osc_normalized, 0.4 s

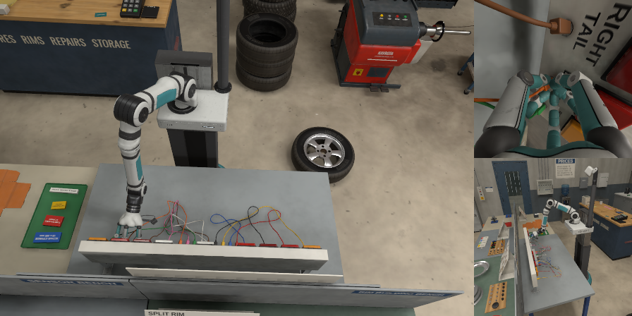R 683 -186 1003, 84 -11 -53, 35 -64 68, 10, tips 0 -20 146, 9 -8 140, 6 5 140, -5 11 142, -17 4 144. Base. Camera 1100 261 2393, -55 1 -84, -4 100 4

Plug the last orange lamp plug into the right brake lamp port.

[-0.139, 0.002, 0.061, 0.000, 0.000, 0.000, 0.55, 0.000, -0.085, 0.003, 0.107, -0.022, 0.033, 0.071, 0.104, 0.035, -0.071, 0.081, 0.029, -0.088, -0.051, 0.015, 0.000, 0.000, 0.000]
